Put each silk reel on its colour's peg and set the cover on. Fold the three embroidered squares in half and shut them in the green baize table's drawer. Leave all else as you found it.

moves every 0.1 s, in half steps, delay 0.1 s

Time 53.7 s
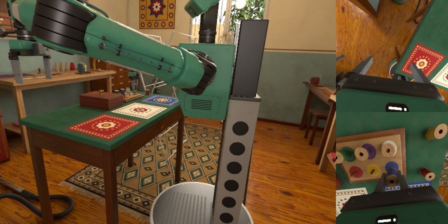C517 R436578639500600500537500593032e529517640 L384532423500600499520501598110e448491360

R501514503
R501512503
R502512501
R502512501
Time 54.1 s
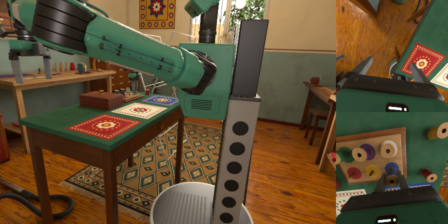C517 R436580639500600500537500593032e529518640 L384532423500600499520501598110e448491360

R502512501
R501512503
R501514503
R502514501
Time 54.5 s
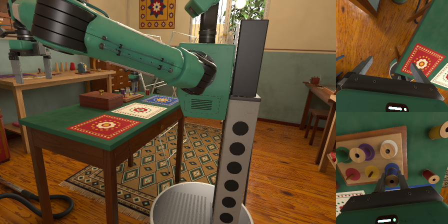C517 R436583639500600500537500593032e529518640 L384532423500600499520501598110e448491360

R502512501
R502512501
R502512501
R502512501
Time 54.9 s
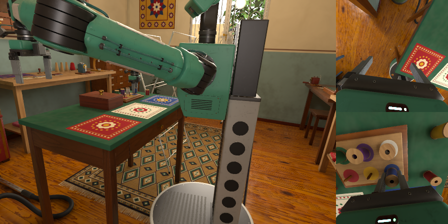C517 R436585639500600500537500593032e529519640 L384532423500600499520501598110e448491360

R501512503
R501510503
R502510501
R502502501
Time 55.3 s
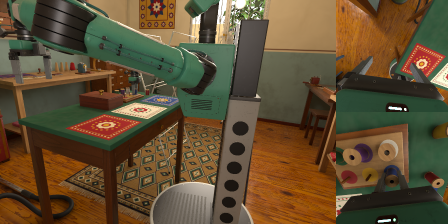C517 R436586639500600500537500593032e528519640 L384532423500600499520501598110e448491360

hold
hold
hold
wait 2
R502502501499500502520
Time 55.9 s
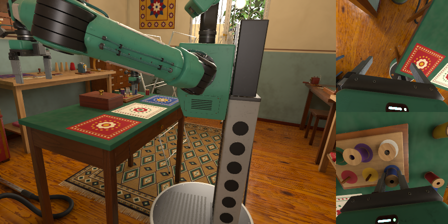C517 R436586639500600500537500593032e528519640 L384532423500600499520501598110e448491360

hold
L504500502
hold
hold
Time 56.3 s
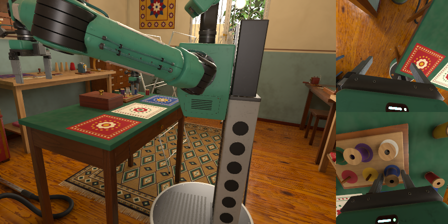C517 R436586639500600500537500593052e529519640 L384532423500600499520501598110e448491360

hold
R501498503
R501490503
R502478501
R502466501
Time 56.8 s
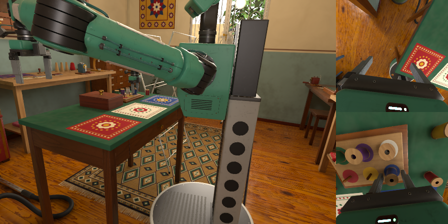C517 R436584639500600500537500593052e529519640 L384532423500600499520501598110e448491360

R501456503
R503450504
R504460502
R502484501
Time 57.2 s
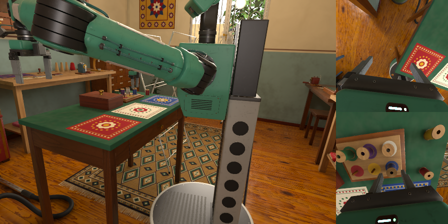C517 R436573639500600500537500593052e530516640 L384532423500600499520501598110e448491360

hold
hold
hold
R506500505502506501500
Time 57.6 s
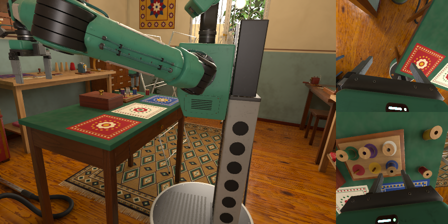C517 R436573639500600500537500593052e530516640 L384532423500600499520501598110e448491360

R508496511503512504500
R512494517502516505500
R516494521502520505500
R519494525504526506500
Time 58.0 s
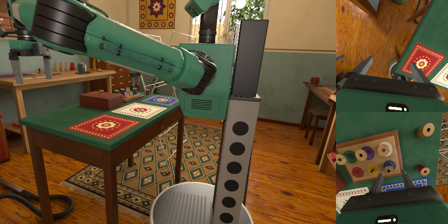C517 R439572642497600502548500588052e534516641 L384532423500600499520501598110e448491360

R522494529505528507500
R524494532505528507500
R527496531505528507503
R527500531506528505500
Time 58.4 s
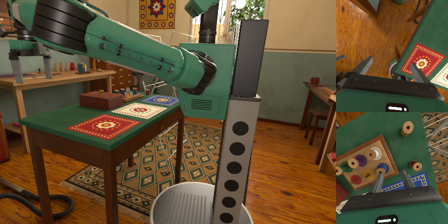C517 R444570649492599508566499575055e541517642 L384532423500600499520501598110e448491360

R526502533506528505500
R529502537506528505500
R531504537506528505503
R532506538507528504500
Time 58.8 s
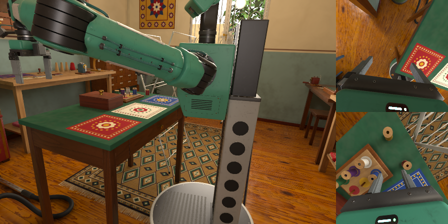C517 R450570656491599514581499559058e548518642 L384532423500600499520501598110e448491360

R530506535507528504500
R525508530506528505500
R522512527506526505500
R521522526504518504500
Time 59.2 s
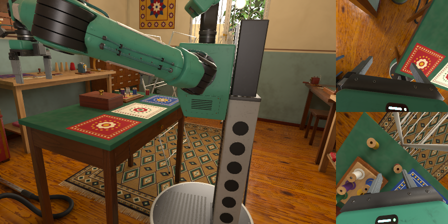C517 R455571663491597522592499540058e553519642 L384532423500600499520501598110e448491360

R520530523504510502500
R514532516
R507528508
R504518504
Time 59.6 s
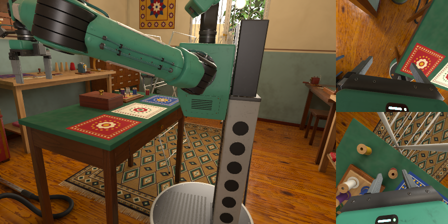C517 R458577666492597524593499536058e555520642 L384532423500600499520501598110e448491360

R504510502
hold
hold
hold
R500512500
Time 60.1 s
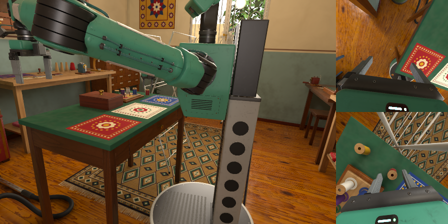C517 R458578666492597524593499536058e555520642 L384532423500600499520501598110e448491360

R501522498497500501500
R504534497
R503542499
R503548499
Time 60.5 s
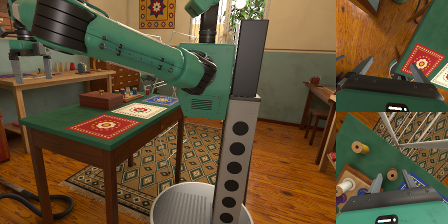C517 R458583666491597523593500536058e555521642 L384532423500600499520501598110e448491360

R501546498
R503536499
R502522501
R502512501
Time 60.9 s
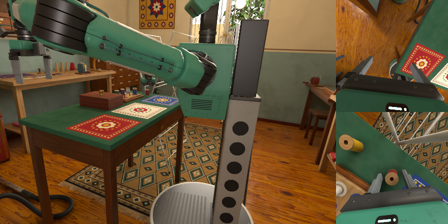C517 R459591665492597523593500536058e554521642 L384532423500600499520501598110e448491360

hold
hold
R501502503499500502493
hold
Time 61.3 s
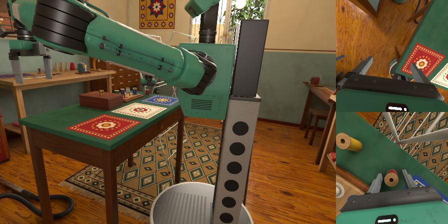C517 R459592665491597523593500536057e554522642 L384532423500600499520501598110e448491360

R502504501500500500493
hold
R501502503500498500493
R501502503
